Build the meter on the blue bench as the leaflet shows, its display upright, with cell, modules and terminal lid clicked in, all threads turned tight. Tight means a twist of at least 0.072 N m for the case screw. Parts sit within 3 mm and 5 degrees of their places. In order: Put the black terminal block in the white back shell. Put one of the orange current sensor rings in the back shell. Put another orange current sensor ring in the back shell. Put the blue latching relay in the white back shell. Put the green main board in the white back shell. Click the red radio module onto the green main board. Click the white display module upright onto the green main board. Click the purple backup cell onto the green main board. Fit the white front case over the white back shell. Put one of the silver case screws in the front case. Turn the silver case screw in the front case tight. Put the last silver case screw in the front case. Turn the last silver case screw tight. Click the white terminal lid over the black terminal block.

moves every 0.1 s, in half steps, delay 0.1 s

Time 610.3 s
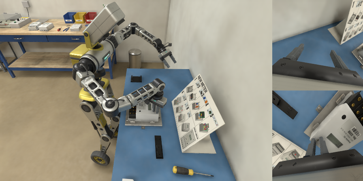C539 R530691433500600500416500554015e468646398 L571669543558565451435500424090e488620619

R500500500500396500500
R500498500500392500500
R500500500500392500500
R502500499500392500500
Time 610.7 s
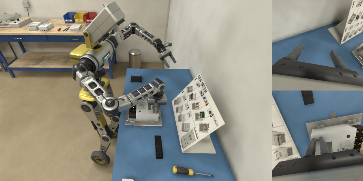C539 R530691433500600500401500485015e468644397 L571669543558565451435500424090e488620619

R500500500500392500500
R500500500500392500500
R500500500500392500500
R500500500500392500500
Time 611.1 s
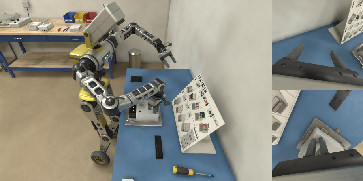C539 R530691433500600500441500419015e468642397 L571669543558565451435500424090e488620619

R500500500500392500500
R500500500500392500500
R500500500500392500500
R500500500500392500500
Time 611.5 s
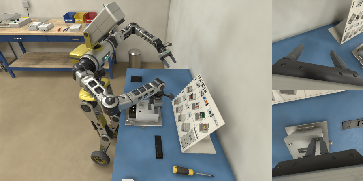C539 R530691433500600500517500401015e468641396 L571669543558565451435500424090e488620619

R500500500500392500500
R500500500500392500500
R500500500500394500500
R500500500501394502500
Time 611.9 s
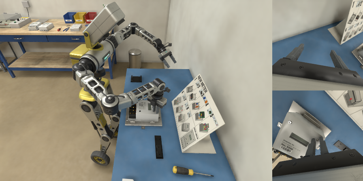C539 R531691433500600499582500443015e468639396 L571669543558565451435500424090e488620619

R499500498501392502500
R500500500500392500500
R500500500500392500500
R500500500500392500500
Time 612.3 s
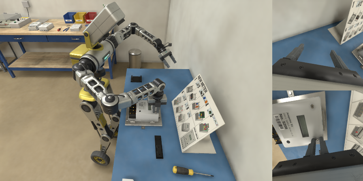C539 R530691432500600500598500519015e468638396 L571669543558565451435500424090e488620619

R500500500500392500500
R500500500500392500500
R500500500500392500500
R500498500500392500500
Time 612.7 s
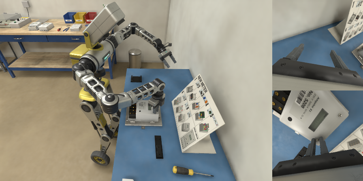C539 R530691433500600500555500583015e468637396 L571669543558565451435500424090e488620619

R500500500500392500500
R500500500500400500500
R500504500500436500500
R500504500
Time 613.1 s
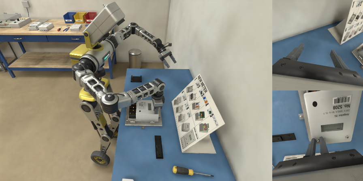C539 R530691432501600500481500598015e468636395 L571669543558565451435500424090e488620619

R500504500
R500504500499500503500
hold
hold
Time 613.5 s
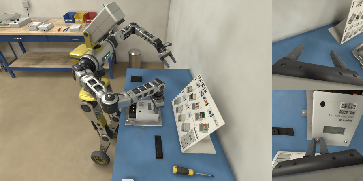C539 R531691433500600500471500596015e469636396 L571669543558565451435500424090e488619619

R500502500500504500485
R500498500500508500500
R500498500500516500500
R500498500500528500500
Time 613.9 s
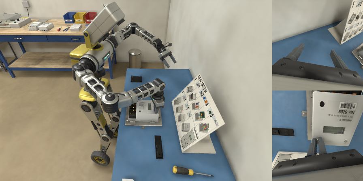C539 R530691433500600500473500596008e469636396 L571669543558565451435500424090e488620619

R500498500500560500500
R500498500500592500500
R500498500499608498500
R500498500499612498500
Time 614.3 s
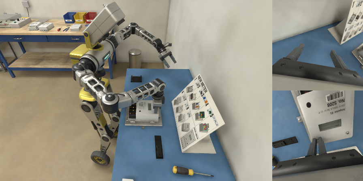C539 R530691432500600500515500599008e469636396 L571669543558565451435500424090e488620619

R500498500500612500500
R500498500500612500500e500500500
R500498500500612500500
R500498500500612500500
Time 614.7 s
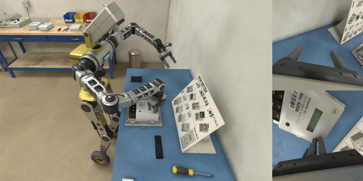C539 R530691432500600500582500557008e469637396 L571669543558565451435500424090e488620619

R500498500500612500500
R500498500500612500500
R500498500499612498500
R500498500499612498500
